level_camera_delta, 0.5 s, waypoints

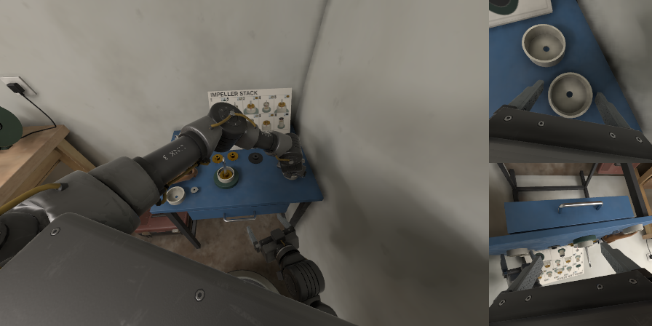R 73 588 210, -34 47 82, -92 0 -38, 110. L 227 634 483, 28 84 47, 86 -1 -50, 98. Base. Head 18 50. Camera 1458, 0 77 64, 100 0 0

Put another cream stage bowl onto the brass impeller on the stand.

R500500500 L500506500500500500500 B500500500
